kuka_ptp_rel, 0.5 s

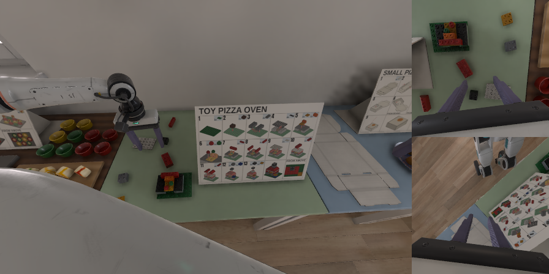R joints 130 59 -106 106 -66 103 -106, 400 -299 318, 0 0 -100, 46 89 0, 44. L joints 97 75 -109 116 -94 78 -109, 382 355 77, 0 0 -100, -49 87 0, 76. Torso joints 309. Base. Head 20 50. Camera 142 27 534, 60 22 -77, 34 -94 0

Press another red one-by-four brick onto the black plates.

R: PTP_REL {A1 0.02, A2 0.09, A3 0.06, A4 -0.02, A5 0.00, A6 0.08, A7 -0.06}
L: PTP_REL {A1 -0.02, A2 -0.02, A3 0.04, A4 0.02, A5 -0.04, A6 0.02, A7 0.05}
SET_base({forward 0.8, left 0.1, turn_left 8.08})
